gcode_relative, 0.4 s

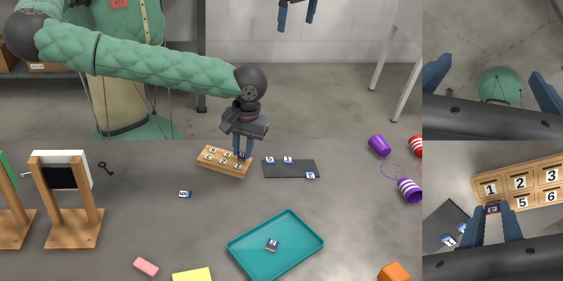R 919 -67 56, 0 0 -100, -87 -50 0, 23. L 750 264 280, 0 0 -100, 0 -100 0, 110. Camera 1447 -563 681, -62 46 -63, 59 81 1

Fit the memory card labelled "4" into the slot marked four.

T1 G91 G1 X-0.5 Y0.0 Z-4.9 A0.0 B0.0 C0.0 S0.0
T2 G91 G1 X0.0 Y0.1 Z0.0
